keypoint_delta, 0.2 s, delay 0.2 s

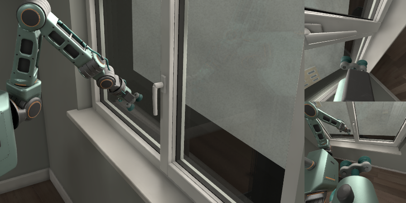R -411 427 975, 50 51 70, 82 -4 -57, 40. L -68 730 1576, 53 73 42, -65 67 -34, 40. Camera 1966, 0 42 91, 100 0 0

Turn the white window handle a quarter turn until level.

R496500493501501500501501500 L496507503511497493508494493
